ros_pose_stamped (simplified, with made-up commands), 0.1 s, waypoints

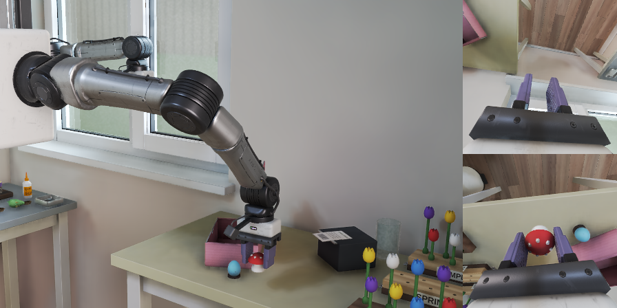R 296 -626 1027, 0 -1 -100, -8 100 -1, 47. L 502 -28 1334, 0 0 -100, 0 100 0, 28. Base. Camera -834 -1342 1573, 80 57 -21, 58 -81 2
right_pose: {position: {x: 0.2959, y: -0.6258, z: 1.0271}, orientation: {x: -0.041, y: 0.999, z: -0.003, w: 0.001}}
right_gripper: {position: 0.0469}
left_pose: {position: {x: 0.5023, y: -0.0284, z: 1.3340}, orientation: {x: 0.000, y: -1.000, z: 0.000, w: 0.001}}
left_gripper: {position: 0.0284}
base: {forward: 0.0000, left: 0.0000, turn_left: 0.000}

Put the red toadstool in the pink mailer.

right_pose: {position: {x: 0.3116, y: -0.5540, z: 1.0638}, orientation: {x: -0.071, y: 0.997, z: -0.002, w: 0.002}}
right_gripper: {position: 0.0375}
left_pose: {position: {x: 0.5019, y: -0.0283, z: 1.3333}, orientation: {x: 0.000, y: -1.000, z: 0.000, w: 0.001}}
